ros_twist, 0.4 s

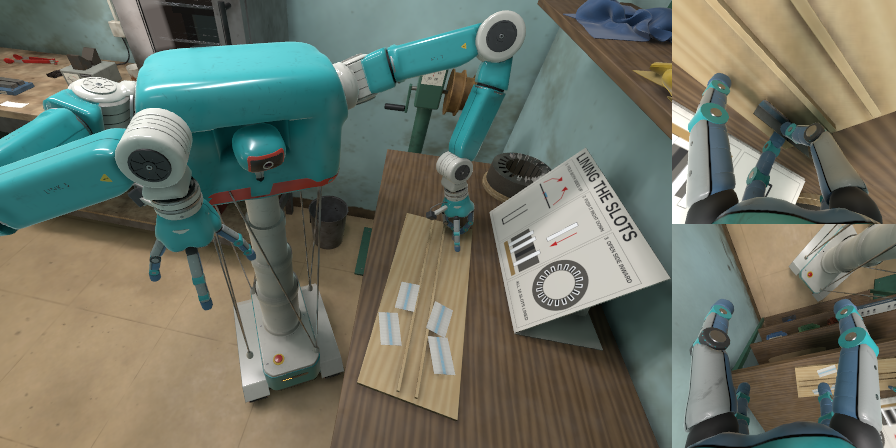R 401 -124 1185, 0 0 -100, 0 100 0, 126, tips 0 -73 123, 72 0 123, 0 72 123, -72 0 123. L 254 531 926, 22 26 -94, -56 -76 -33, 0, tips 0 4 122, 75 0 122, 0 -5 123, -76 0 122. Base. Camera 767 -35 1605, -66 24 -71, 31 95 3

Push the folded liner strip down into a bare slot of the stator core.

right_twist: {linear: {x: 0.000, y: 0.000, z: 0.000}, angular: {x: 0.00, y: 0.00, z: 0.00}}
right_gripper: {position: 0.126}
right_thumb: {thumb_x: 0.000, thumb_y: 0.000, thumb_z: 0.000}
right_index: {index_x: 0.000, index_y: 0.000, index_z: 0.000}
right_middle: {middle_x: 0.000, middle_y: 0.000, middle_z: 0.000}
right_ring: {ring_x: 0.000, ring_y: 0.000, ring_z: 0.000}
left_twist: {linear: {x: -0.002, y: 0.001, z: -0.002}, angular: {x: 0.10, y: -0.08, z: 0.00}}
left_gripper: {position: 0.000}
left_thumb: {thumb_x: 0.000, thumb_y: 0.000, thumb_z: 0.000}
left_index: {index_x: 0.000, index_y: 0.000, index_z: 0.000}
left_middle: {middle_x: 0.000, middle_y: 0.000, middle_z: 0.000}
left_ring: {ring_x: 0.000, ring_y: 0.000, ring_z: 0.000}
cmd_vel: {linear: {x: 0.000, y: 0.000}, angular: {z: 0.000}}
